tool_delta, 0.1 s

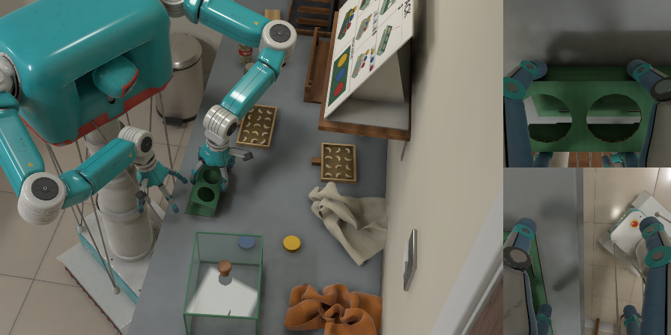R -241 1394 1077, 22 97 -4, -56 16 81, 126, tips 0 -71 124, 72 0 123, 0 72 123, -71 0 124. L -106 1378 1142, -15 99 3, 55 11 -83, 106, tips 0 60 123, 60 0 123, 0 -59 123, -59 0 123. Base. Camera 1419, 0 76 64, 100 0 0

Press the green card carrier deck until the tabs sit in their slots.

R521473482500500500499t500498499i500500500m500500500r498500499 L500500501500500500485t500499500i499500499m500502501r502500500 B500500500
